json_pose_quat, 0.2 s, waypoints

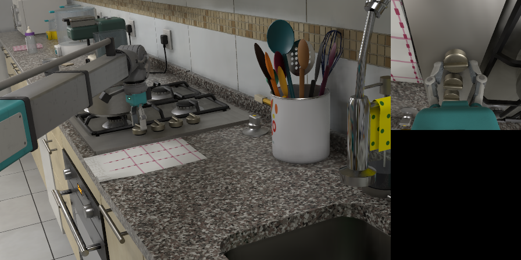R 775 -571 38, 0 0 -100, 99 16 0, 41. Camera -632 -172 486, 88 -36 -31, -40 -91 -8
{"arm": {"position": [0.775, -0.571, 0.038], "rotation": [0.000, -0.650, -0.760, 0.000], "gripper": 0.041}}

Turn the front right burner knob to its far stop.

{"arm": {"position": [0.775, -0.569, 0.038], "rotation": [0.002, -0.658, -0.753, -0.002], "gripper": 0.062}}
